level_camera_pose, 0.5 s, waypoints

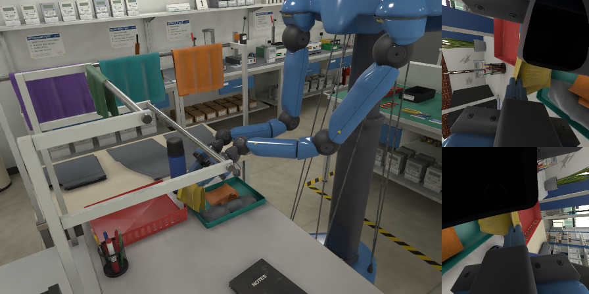R -167 700 1149, -67 51 -54, -49 -85 -19, 2. L -116 686 1060, -77 53 -36, 49 85 19, 3. Base. Camera 834, -2 45 89, 100 5 0
R458675537433551446451415481002 L471671515423553464549585519003 B500500500

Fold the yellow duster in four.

R463678540433549444451414484000 L476674518423551462550585515001
